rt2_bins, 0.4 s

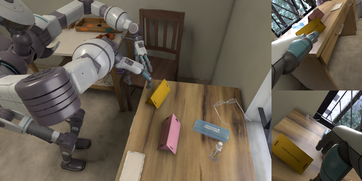R 668 3 909, 12 -2 -99, 95 -28 12, 91, tips 21 2 153, 30 113 155, 6 113 155. L 650 311 779, -4 -22 -98, -48 86 -17, 35, tips 73 -128 91, 37 -178 119, 7 -190 126. Base. Camera 766 -667 1548, -12 69 -71, 99 8 -10

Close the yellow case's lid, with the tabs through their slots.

0 109 121 138 127 123 138 60 128 128 128 128 128 128 128 128 128 128 128 128 128 128 128 181 128 128 128 128 128 128 128 128 128 128 128 128
